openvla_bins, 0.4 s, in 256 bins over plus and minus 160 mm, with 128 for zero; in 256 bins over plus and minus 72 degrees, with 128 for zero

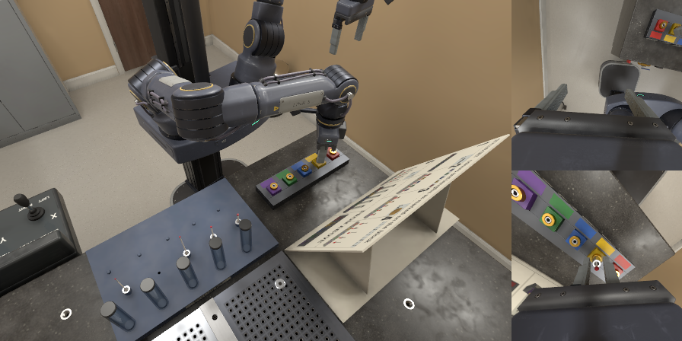R 181 -44 823, 0 64 76, 13 -76 64, 23. L 266 -376 871, 0 64 77, -74 52 -43, 110. Base. Camera 664, 0 -64 -77

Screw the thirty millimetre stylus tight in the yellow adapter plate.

128 129 128 128 128 128 1 128 128 128 128 128 128 255 128 128 128
